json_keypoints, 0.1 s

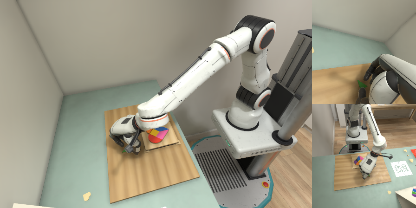R 686 119 28, 0 0 -100, 74 -67 0, 12, tips 25 42 155, 25 90 156, 9 62 105, -14 57 93, -30 56 85. Base. Camera 619 558 649, -11 -74 -66, -98 18 -3
{"arm": {"points": [686.3, 118.6, 148.1, 674.0, 129.6, 28.1, 697.9, 107.9, 28.0], "thumb": [24.6, 42.4, 154.8], "index": [24.9, 90.4, 156.5], "middle": [9.1, 61.5, 105.4], "ring": [-13.6, 56.9, 93.4], "little": [-30.2, 55.6, 84.5]}, "base": [0.0, 0.0, 0.000]}

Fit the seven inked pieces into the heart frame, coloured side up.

{"arm": {"points": [685.8, 118.3, 140.7, 673.8, 129.3, 20.8, 697.1, 107.9, 20.7], "thumb": [24.7, 42.6, 155.0], "index": [24.7, 89.8, 156.6], "middle": [9.0, 61.5, 105.0], "ring": [-14.2, 57.0, 93.1], "little": [-29.4, 55.7, 84.2]}, "base": [-0.2, -0.1, 0.000]}
